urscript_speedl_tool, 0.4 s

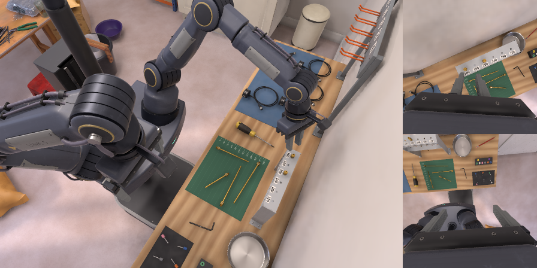R -128 487 186, 0 100 0, -49 0 -87, 110. L 288 726 368, 16 95 -27, -85 0 -52, 27. Base. Camera 1036, -1 87 49, 100 1 0

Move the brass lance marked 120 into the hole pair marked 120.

speedl(in_tool([0.001, 0.000, 0.001, 0.00, 0.00, 0.00]), a=5) # right
rq_move(0) # right
speedl(in_tool([0.001, -0.029, 0.103, -0.01, 0.03, 0.03]), a=5) # left
rq_move(193) # left
set_base([0.000, 0.000, 0.000])
